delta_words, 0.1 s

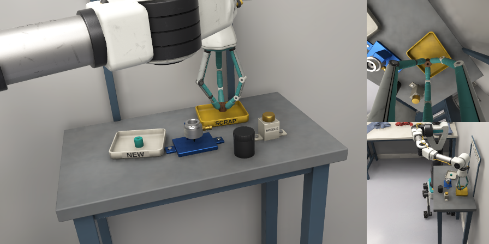R 60 401 880, 0 100 0, 87 0 49, 14, tips 0 -13 198, 12 6 199, -12 7 199. Camera 1294, -4 45 89, 100 9 0

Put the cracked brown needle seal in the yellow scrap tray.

R down 17 away 1 tipaway 0 close 14t500514495i481489492m520489492
